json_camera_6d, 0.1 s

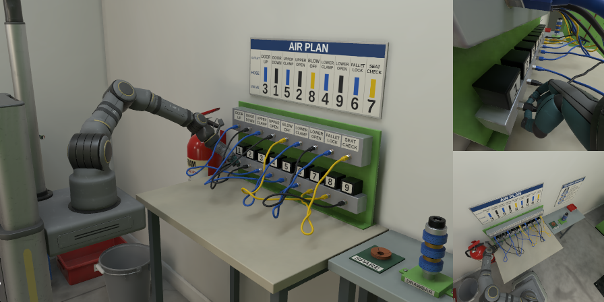R 36 51 1663, 45 63 64, 50 42 -76, 0, tips 10 30 90, 15 49 93, 5 38 52. Base. Camera 1426, 0 -96 -28
{"arm": {"position": [0.036, 0.051, 1.663], "rotation": [0.742, -0.659, 0.125, 0.498, 0.417, -0.760], "gripper": 0.000, "thumb": [0.010, 0.030, 0.090], "index": [0.015, 0.049, 0.093], "middle": [0.005, 0.038, 0.052]}, "base": [0.000, 0.000, 0.000]}

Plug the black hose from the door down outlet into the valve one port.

{"arm": {"position": [0.035, 0.051, 1.663], "rotation": [0.743, -0.657, 0.126, 0.497, 0.416, -0.761], "gripper": 0.002, "thumb": [0.009, 0.030, 0.089], "index": [0.015, 0.050, 0.093], "middle": [0.005, 0.038, 0.052]}, "base": [0.000, 0.000, 0.000]}
